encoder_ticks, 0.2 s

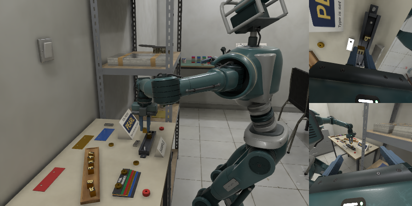R joints -8 43 42 116 -48 87 -65, 331 -311 286, 30 95 -7, 93 -28 26, 110. L joints 91 71 -101 116 -95 80 -22, 393 321 79, 1 0 -100, -92 -40 -1, 20. Torso joints 364. Base. Camera -199 1143 534, 52 -79 -31, -84 -55 -1
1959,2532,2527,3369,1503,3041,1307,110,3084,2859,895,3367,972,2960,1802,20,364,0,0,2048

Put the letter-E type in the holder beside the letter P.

1959,2532,2527,3369,1503,3041,1307,110,3063,2852,888,3395,954,2940,1848,10,364,0,0,2048
